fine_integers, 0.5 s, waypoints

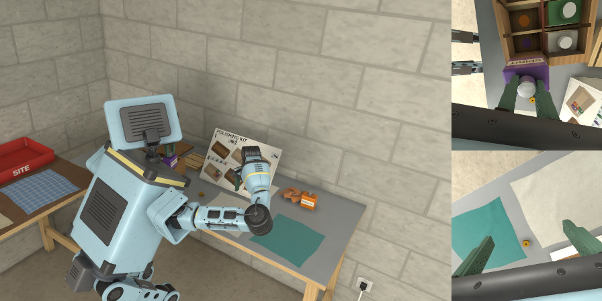R 411 -329 193, 0 0 -100, 1 100 0, 110. L 355 162 212, 0 0 -100, 100 4 0, 26. Base. Camera -644 -1161 1137, 64 60 -48, 70 -71 6
41068,-32920,19269,110,31374,-43,11000,35536,16231,21186,-21719,-22683,-22,2595,0,0,0

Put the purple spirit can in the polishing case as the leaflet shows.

41069,-32926,19275,112,31373,-52,11000,34388,19955,20726,-21708,-22654,-26,0,-7,-25,0
